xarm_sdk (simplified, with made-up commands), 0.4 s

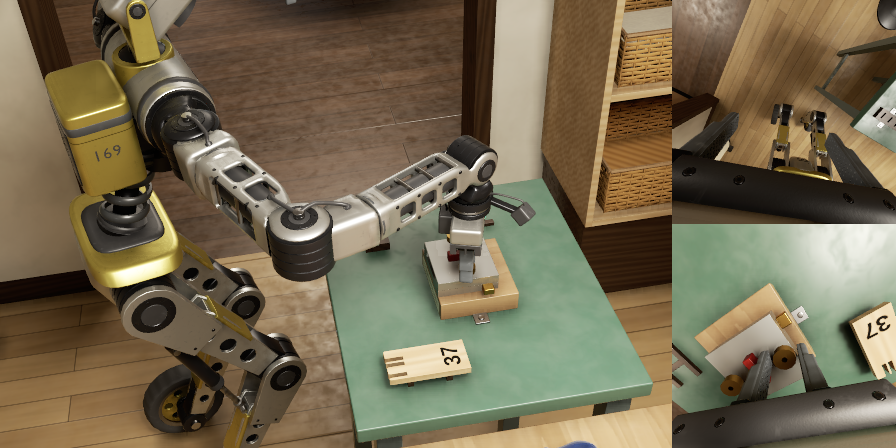R 387 -475 905, 0 0 -100, -60 -80 0, 33. L 360 183 1136, 0 0 -100, 0 -100 0, 110. Camera -181 -1343 1873, 29 71 -64, 90 -43 -7
right.set_servo_cartesian([386.5, -474.8, 905.1, 180.0, 0.1, -37.1])
right.set_gripper_position(258)
left.set_servo_cartesian([359.6, 183.3, 1136.2, 180.0, -0.1, 0.0])
left.set_gripper_position(850)

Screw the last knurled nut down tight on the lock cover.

right.set_servo_cartesian([386.4, -475.0, 905.1, 180.0, 0.0, -20.2])
right.set_gripper_position(3)
left.set_servo_cartesian([359.7, 183.1, 1136.1, 180.0, -0.1, 0.1])
